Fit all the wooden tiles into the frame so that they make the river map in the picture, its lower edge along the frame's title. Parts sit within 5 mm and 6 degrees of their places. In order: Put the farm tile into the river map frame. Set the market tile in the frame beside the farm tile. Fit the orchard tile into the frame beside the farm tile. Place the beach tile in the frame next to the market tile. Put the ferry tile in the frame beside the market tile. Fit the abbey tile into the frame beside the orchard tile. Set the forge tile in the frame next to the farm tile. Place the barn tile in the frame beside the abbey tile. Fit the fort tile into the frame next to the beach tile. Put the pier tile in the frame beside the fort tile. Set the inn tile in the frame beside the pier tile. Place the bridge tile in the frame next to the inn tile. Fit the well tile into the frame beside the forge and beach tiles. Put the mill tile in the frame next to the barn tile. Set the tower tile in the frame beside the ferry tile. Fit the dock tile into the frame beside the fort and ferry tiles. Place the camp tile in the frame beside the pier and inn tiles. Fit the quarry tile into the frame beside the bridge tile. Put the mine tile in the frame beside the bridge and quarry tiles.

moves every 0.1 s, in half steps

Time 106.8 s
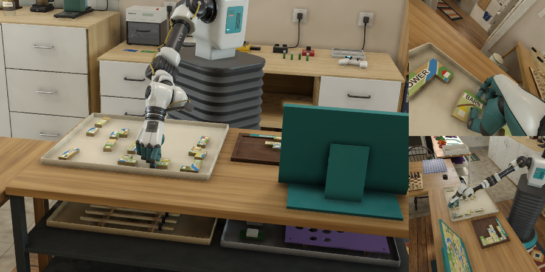C520 R469673649500600500486500401012t518527607i518565608m506544568r490540561l479540555e468627752

R502502496
R502494496t500509496m500500497r500501497l500501498
R504480497
R512464499i502488494m500500497r500501498l500501498
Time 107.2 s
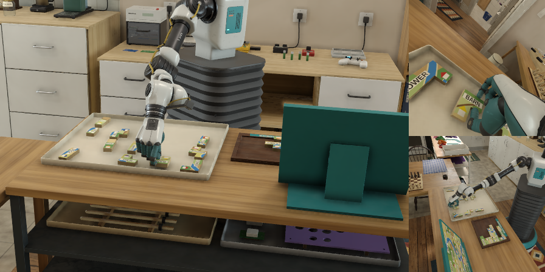C520 R470670649500600500486500401012t518527607i518565608m506544565r490541558l478541552e468626752

R528454503
R558458510
R586468517m500501499r500501499l500501499
R603486522
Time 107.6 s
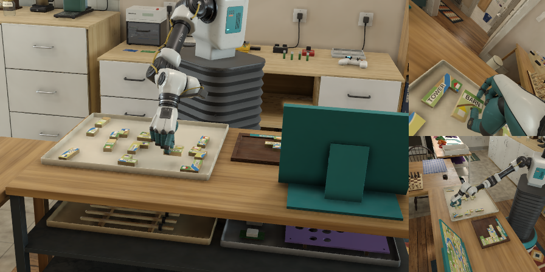C520 R482662652500600499486499401012t518527607i518565608m506545563r490542556l478542551e469628753

R610496523500502500500
R611502524r499501499
R613502525
R613502525
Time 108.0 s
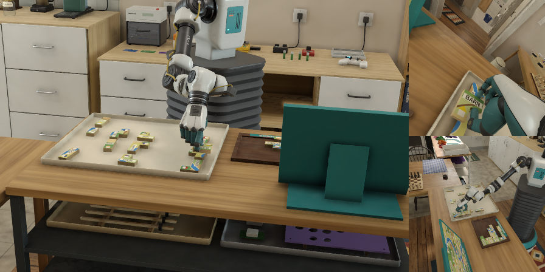C520 R504662657500600499485499401013t518527607i518565608m506545563r490542556l478542551e483634755

R611502526
R611504526502502501500
R611504526
R613504525
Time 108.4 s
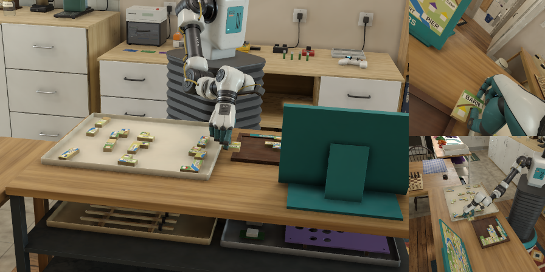C520 R527662663500600500484500401013t518527607i518565608m506545563r490543556l478542551e501637757

R613502525
R611504524
R612506527500502500500
R612512527
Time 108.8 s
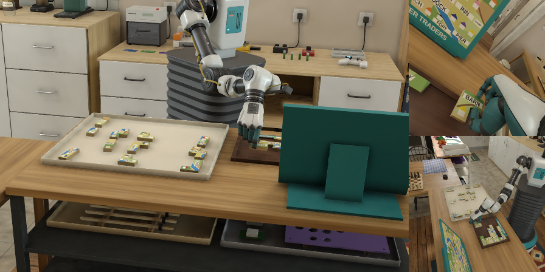C520 R549662668499600500483500401013t518527607i518565608m506545563r490543556l478542551e519635761

R613516525
R607522524
R595522520
R567520514
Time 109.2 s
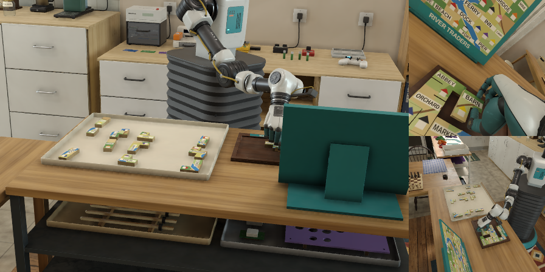C520 R569666673499600500483500401013t518527607i518565608m506545563r490543556l478542551e533629765

R539514507
R517510502
hold
hold
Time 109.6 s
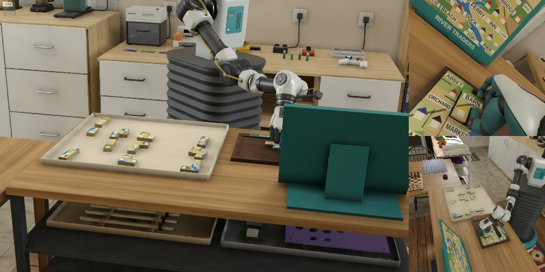C520 R572667674499600500483500401013t518527607i518565608m506545563r490543556l478542551e536628765

hold
R504508497500502496500
R505510496499502493500
R503512495
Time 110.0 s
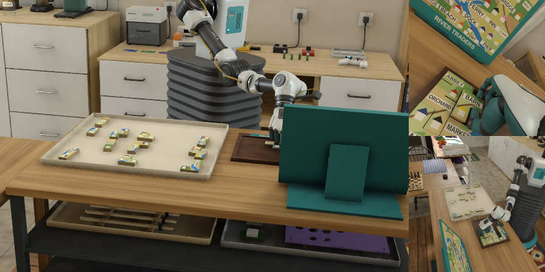C520 R572668674503600500482500402013t518527607i518565608m506545563r490543556l478542551e535628765

R504512497
R504514497
R504514497
hold
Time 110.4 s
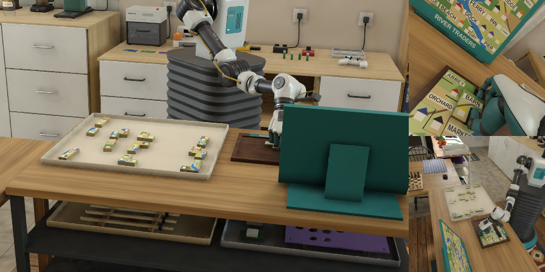C520 R572670674503600500482500402013t518527607i518565608m506545563r490543556l478542551e535629765

hold
hold
R505504498502500501500
R505506498
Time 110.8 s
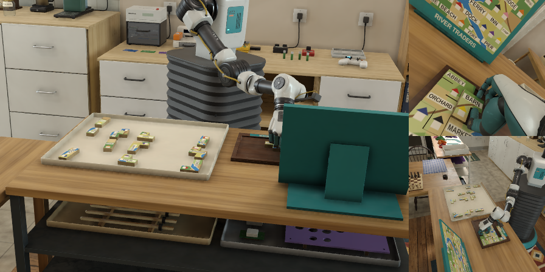C520 R572670674503600500482501402013t518527607i518565608m506545563r490543556l478542551e535629765

R505508498
R505510498
hold
R506506497t500507497i501491496
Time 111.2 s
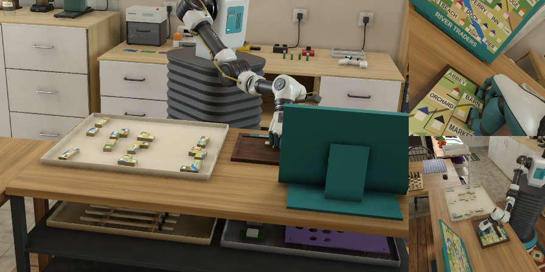C520 R572671674503600500482501402013t517527607i518565608m506545563r490543556l478542551e535629765

Rt500503499i500497499
Rt500499500i500501500
Rt500496501i500503500
Rt500494500i500505500
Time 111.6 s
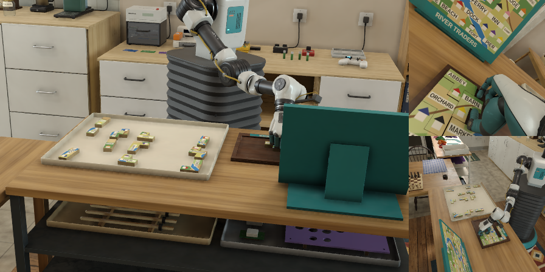C520 R572671674503600500482501402016t517525608i518567609m506545563r490543556l478542551e535628765

Rt500497500i500505500m500499503r500499502l500499502
Ri499503499m500499506r500499503l500499503
Rt499501499r500498507l501498506
Rm500500506l501499504
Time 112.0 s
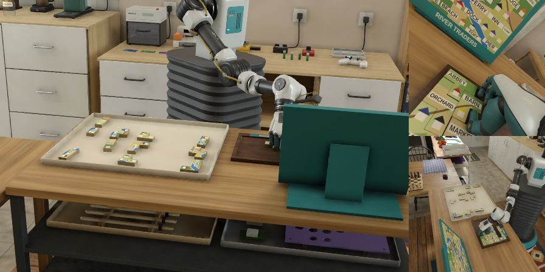C520 R572671674503600500482501402019t517523607i517570608m506544568r490541561l478540555e535628765

Rm500500506
Rr500500502l500500502
Rm500500503r500500502
Rl500500502
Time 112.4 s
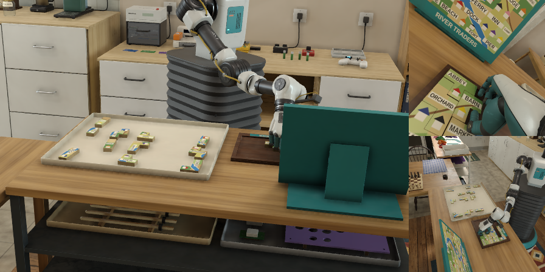C520 R572671674503600500482501402019t516523607i517570608m506544574r490540564l478540558e535628765

Rr500500502
R504500497
R504490497
R501478498501502503500l501499501
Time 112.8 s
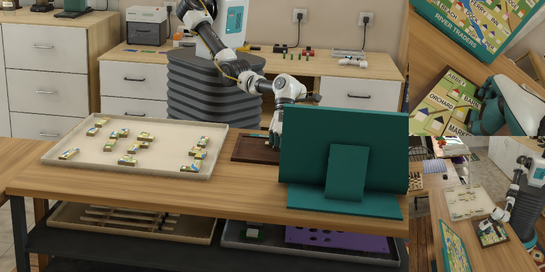C520 R572669674503600500482501402019t516523607i517570608m506544574r490540566l478540559e535628765

R493466501501508503500
R477466506499522502500t500497500i500503500
R453472512499540502500
R435484516501554503500t500498500
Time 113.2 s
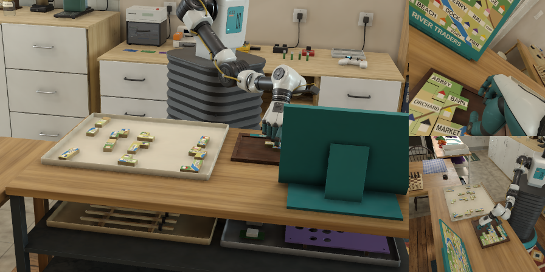C520 R565662676501600500463500407023t516520606i517573608m506544574r490540566l479539559e535629766

R428494517501560503500
R426502516501562503500
R430504518503560504500
R445502514503548504500
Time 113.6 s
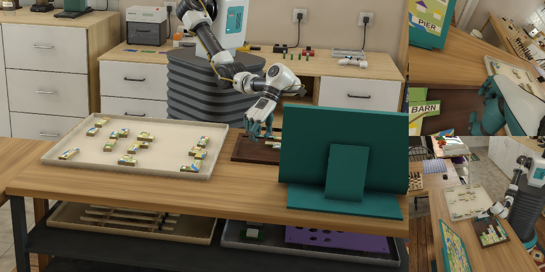C520 R550662680500600500429500430023t516520606i517573608m506544574r490540566l479539559e531631765

R467504508501528503500
R486504502502514501500
hold
hold
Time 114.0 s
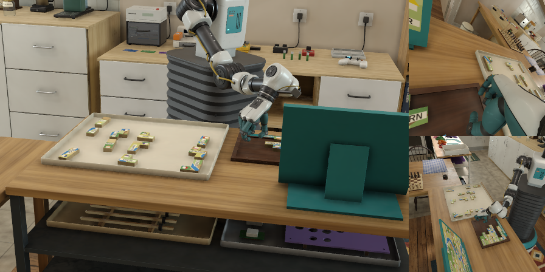C520 R546662681500600501422501437023t516520606i517573608m506544574r490540566l479539559e530631764

hold
B500500498
B500500490
B500500479
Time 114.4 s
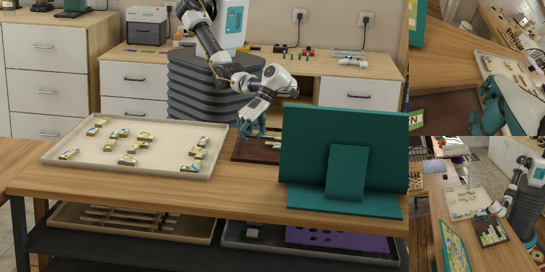C520 R543662680500600501421501438023t516520606i517573608m506544574r490540566l479539559e529631764

B500500468
B500500459
B500500449
B500500441
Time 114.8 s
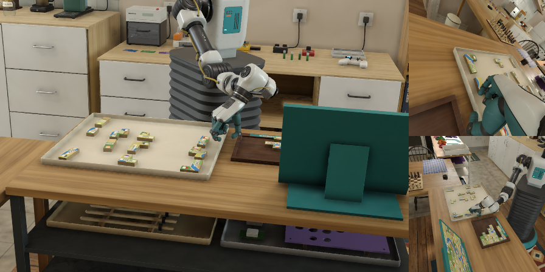C520 R520662679500600501414501450023t516520606i517573608m506544574r490540566l479539559e519631764

B500500434
B501501428
B500501424
B500500421
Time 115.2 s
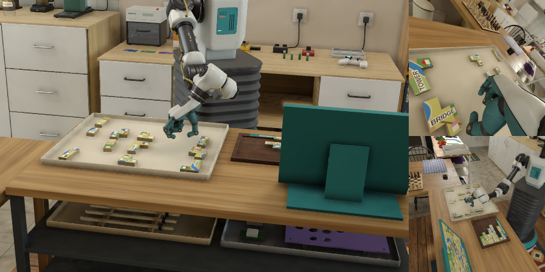C520 R483662683500600501405501470023t516520606i517573608m506544574r490540566l479539559e502632768

B500500421
B500500421
B500501421
B500500428
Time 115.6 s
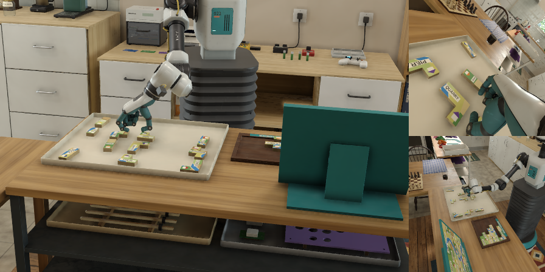C520 R445663696501600501400501493023t516520606i517573608m506544574r490540566l479539559e483633776

B500500433
B500499440
B500499448
B500499457
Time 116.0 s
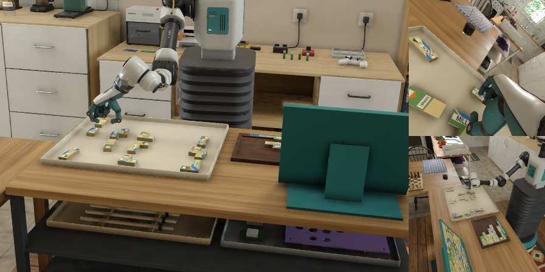C520 R419662712501600501401501510023t516520606i517573608m506544574r490540566l479539559e470633784

B500500467
B500500477
B500500488
hold
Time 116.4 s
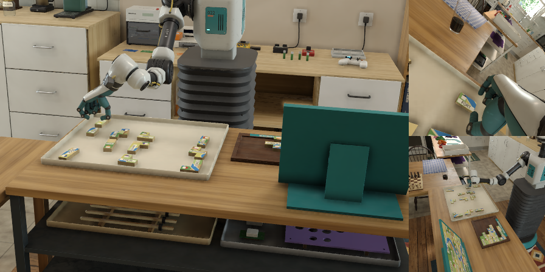C520 R411662719501600501401501516023t516520606i517573608m506544574r490540566l479539559e465633789

hold
hold
hold
R499510506
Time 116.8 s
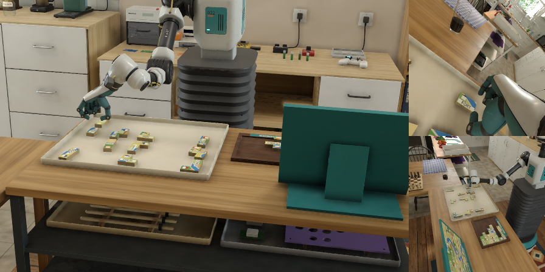C520 R411662719501600501401501516023t516520606i517573608m506544574r490540566l479539559e465633789

R495522509
R493534510499502502500
R493536510
R498534508
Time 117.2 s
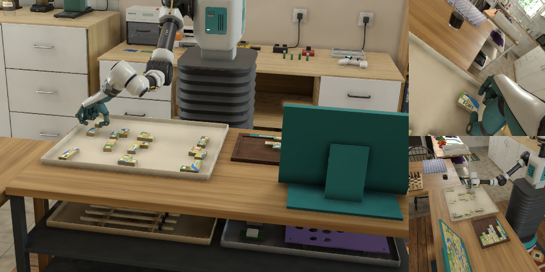C520 R410669720500600500401500517023t516520606i517573608m506544574r490540566l479539559e464635791

R502528505
R504522502
R504514502
R504506502
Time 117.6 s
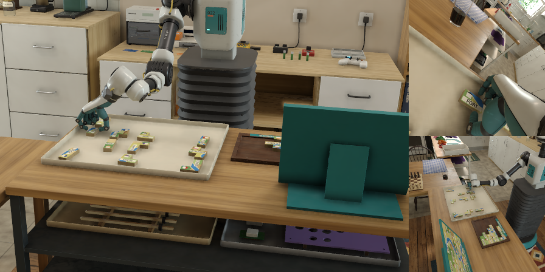C520 R410673720500600500401500517023t516520606i517573608m506544574r490540566l479539559e464636791

hold
hold
Rt501506500i501494500
Rt501512500i501488500
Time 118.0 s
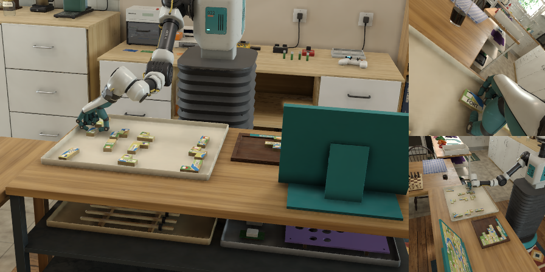C520 R410673720500600500401500517019t517523607i517570608m506544574r490540566l479539559e464636792

Ri501488500
Rt500508500i500495500
Rt500497499i501498498
Rt500501497i501494496m500500497r500500498l500500498
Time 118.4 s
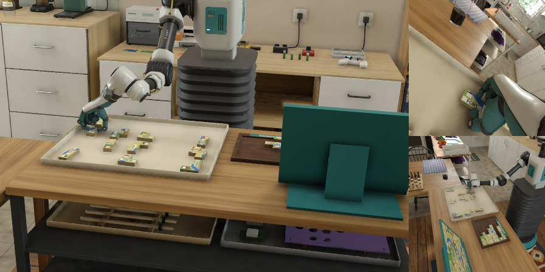C520 R410673720500600500401500517013t517526607i518565608m506544574r490540566l479539559e464636791

Rt501505496i502490495r500500497l501500497
Ri501492496m500500497
Rt501510496i502489496m500500497r500500497l501501497
Rm500500497r500500497
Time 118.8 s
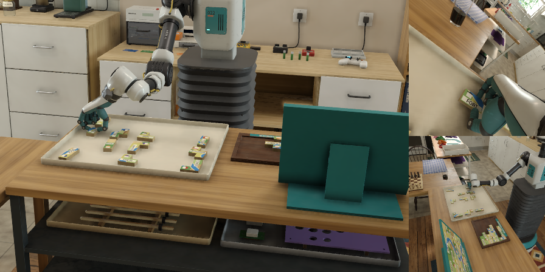C520 R410673720500600500401500517012t518527607i518565608m507544570r490540562l479540556e464636791

Rm500500497l500500498
Rt500509496m500500497r500501497l500500498
hold
Rm500500497r500501497l500501498
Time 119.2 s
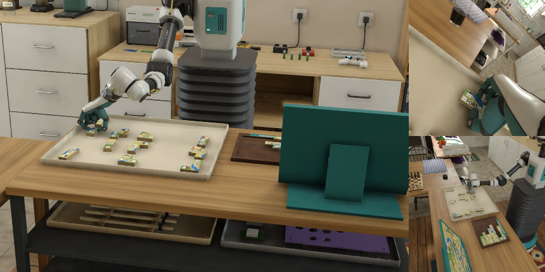C520 R410673720500600500401500517012t518527607i518565608m507544566r490541559l479540553e464636791

hold
R503500504
R502498505m500501498r500501498l500501499
R502498510
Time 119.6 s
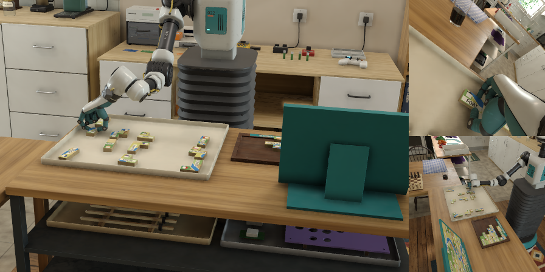C520 R410673720500600500401500517012t518527607i518565608m507545564r490541557l478541552e464636792

R503498508
Rr500502499
hold
R504498502
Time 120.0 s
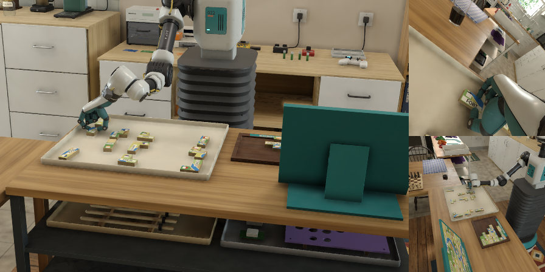C520 R410673721500600500401500517013t518527607i518565608m507545563r490543556l478542551e464637792

hold
R504492502
R503482504
R503468504497496501500
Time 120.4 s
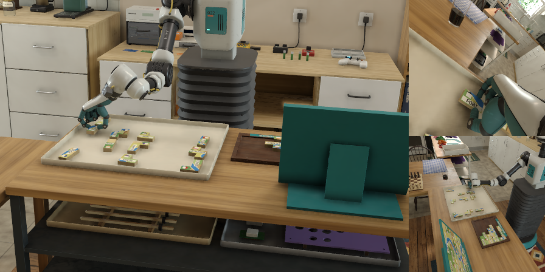C520 R410670721500600500401500517013t518527607i518565608m507545563r490543556l478542551e464637792

R503456508498492499500
R506454519500480500500
R509460531500466500500
R512476542500454500500
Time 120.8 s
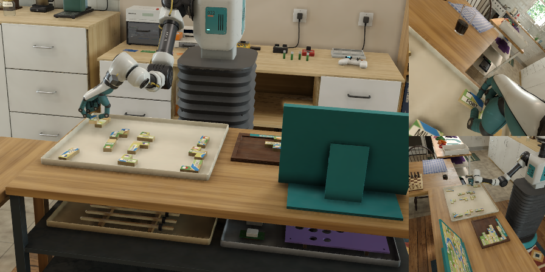C520 R411662725501600499400501499013t518527607i518565608m507545563r490543556l478542551e464640796

R512488547501448498500
R512496547501448498500
R511500544501450498500
R509500534500460500500
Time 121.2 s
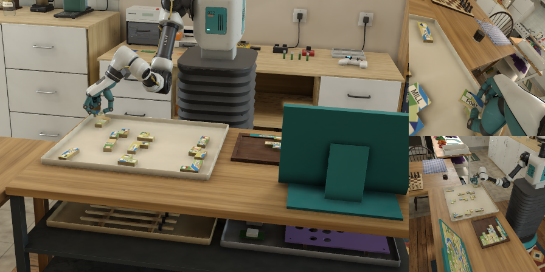C520 R413661734502600500407502464013t518527607i518565608m507545563r490543556l478542551e462649809

R507500522500474500500
R504500509
R503500504
R504500502500500500500
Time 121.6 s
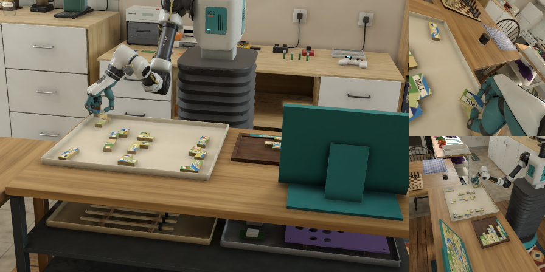C520 R413661736502600500410502457013t518527607i518565608m507545563r490543556l478542551e460651813

hold
R504500502
hold
B499500504
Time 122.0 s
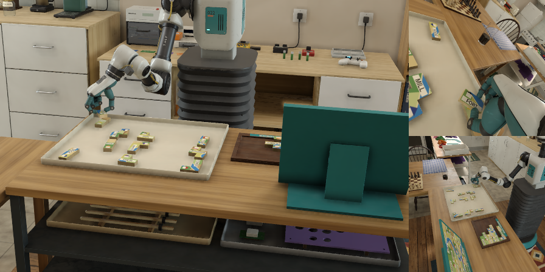C520 R413661736502600500410502457013t518527607i518565608m507545563r490543556l478542551e460651813

B499501513
B498501524
B497502533
B496502542
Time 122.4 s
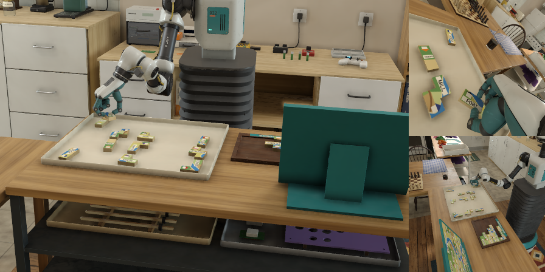C520 R423661729502600501413502450013t518527607i518565608m507545563r490543556l478542551e464651810

B495503550
B494503558
B493503564
B493503570
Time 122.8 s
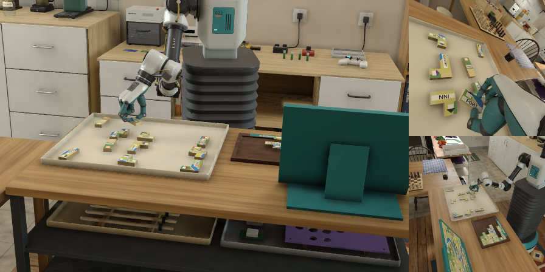C520 R448661715502600501424502435013t518527607i518565608m507545563r490543556l478542551e473651803

B492504575
B492504577
B492504580
B492504581
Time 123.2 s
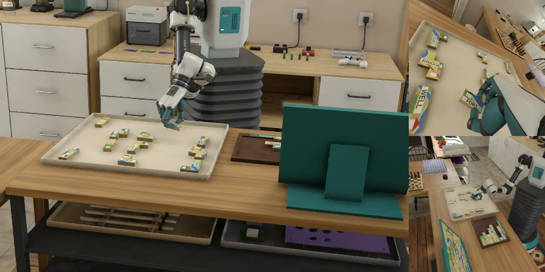C520 R484661705501600501441502419013t518527607i518565608m507545563r490543556l478542551e487651796

B492504580
B492504579
B492504576
B493505574
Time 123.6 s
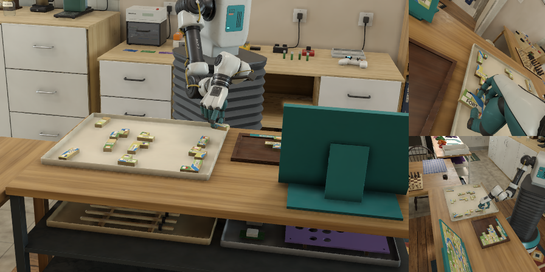C520 R521660705501600501462501408013t518527607i518565608m507545563r490543556l478542551e503650791

B494504568
B495503561
B495502553
B495501544
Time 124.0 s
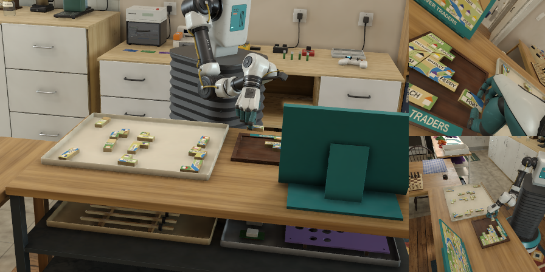C520 R549661708501600502479502402013t518527607i518565608m507545563r490543556l478542551e516650790

Rt499509496i502488494l500500499 B495501537
B496501528
B498501518
B499501508
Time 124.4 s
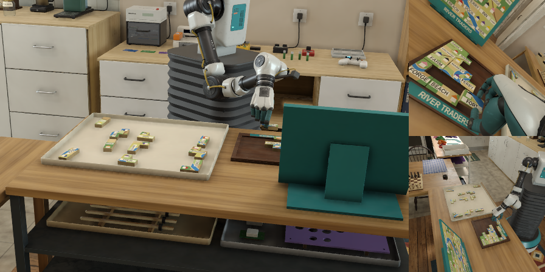C520 R560661711501600501486502401013t517527607i518565608m507545563r490544556l478542551e521650791

hold
hold
hold
hold
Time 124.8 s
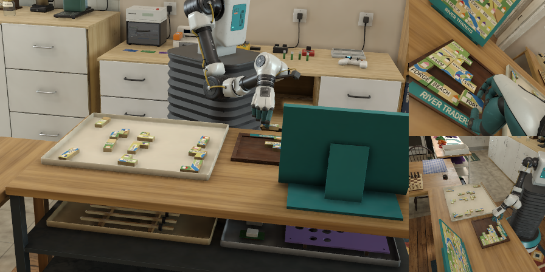C520 R560661712501600502486502401013t517527607i518565608m507545563r490544555l478541551e522650791

hold
R500510500
R496518500500502500500
R489522499501504498500
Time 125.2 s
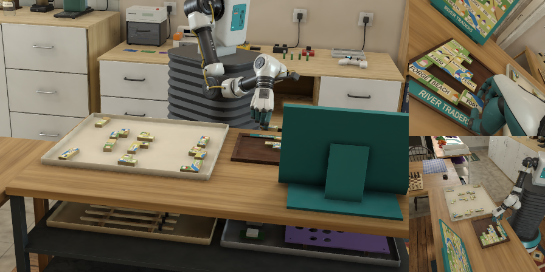C520 R559663712501600502485502401013t517527607i518565608m507545563r490544555l478541551e521650792

R488524498501506498500
R488528501501506498500
R493528501
R496526498500502500500
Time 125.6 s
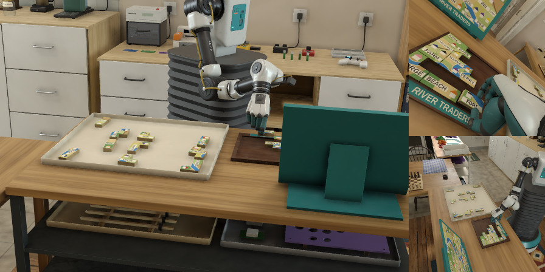C520 R556668712502600502482502402013t517527607i518565608m507545563r490544555l478541551e517652792

R501524498
R503520499
R504518500
R505514503
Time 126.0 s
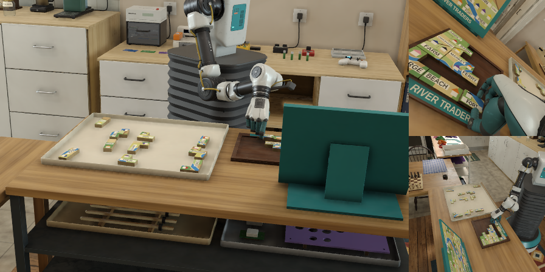C520 R556671712502600502482502402013t517527607i518565608m507545563r490544555l478541551e516652793

R509510505t500507497i501491495
Rt500502499i500497499
R506506501t500499500i500501500
Rt500496500i500503500
